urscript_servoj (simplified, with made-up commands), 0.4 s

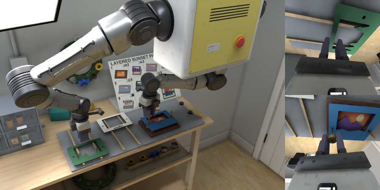R joints 19 9 -76 102 20 -98 64, 246 56 112, 0 0 -100, 24 -97 0, 22. L joints 25 65 -79 104 45 -53 -39, 292 380 66, 0 0 -100, -100 2 0, 21. Torso joints 724. Base. Camera -609 592 814, 74 -43 -51, -50 -87 1
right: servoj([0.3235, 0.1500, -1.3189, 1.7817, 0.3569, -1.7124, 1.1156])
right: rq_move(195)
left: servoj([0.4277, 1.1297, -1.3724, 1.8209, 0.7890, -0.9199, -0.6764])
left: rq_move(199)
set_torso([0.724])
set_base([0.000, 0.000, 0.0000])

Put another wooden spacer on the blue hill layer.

right: servoj([0.3212, 0.1481, -1.3230, 1.7665, 0.3528, -1.6983, 1.1101])
right: rq_move(255)
left: servoj([0.4271, 1.1288, -1.3725, 1.8212, 0.7865, -0.9207, -0.6742])
